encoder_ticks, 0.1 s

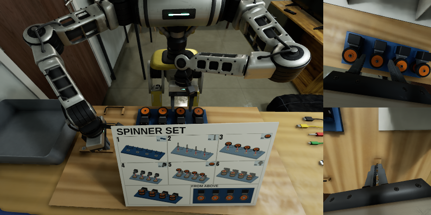R joints 86 50 -108 90 87 -70 -64, 472 -275 59, 0 0 -100, 96 26 0, 8. L joints 80 17 -105 127 -124 88 -66, 304 21 87, 29 0 -96, 1 -100 1, 64. Torso joints 414. Base. Camera 701 -24 593, -62 -6 -78, -5 100 -4
3031,2615,824,3077,3039,1254,1322,8,2963,2243,854,3494,640,3051,1302,64,414,0,0,2048

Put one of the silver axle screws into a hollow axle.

3063,2621,840,3127,3047,1212,1284,0,2972,2318,897,3545,677,3070,1379,64,414,0,0,2048
